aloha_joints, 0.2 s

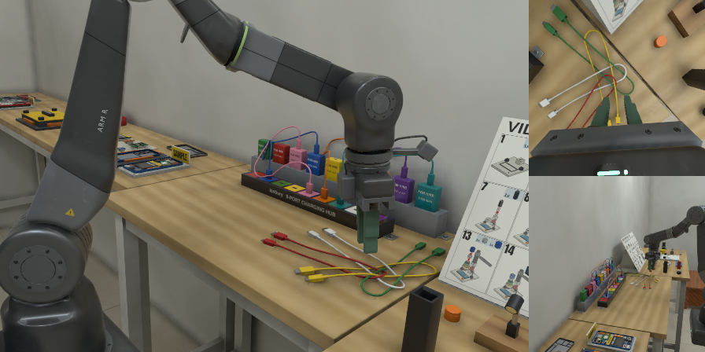R joints 29 26 84 0 64 9, 453 -295 77, 8 -5 -100, -62 -79 -1, 26. Torso joints 304. Base. Camera -130 -672 385, 65 70 -29, 74 -67 4
[0.507, 0.457, 1.472, -0.007, 1.119, 0.161, 0.23, 0.304, 0.000, 0.000, 0.000]

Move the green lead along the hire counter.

[0.579, 0.531, 1.411, -0.002, 1.181, 0.163, 0.23, 0.304, 0.000, 0.000, 0.000]
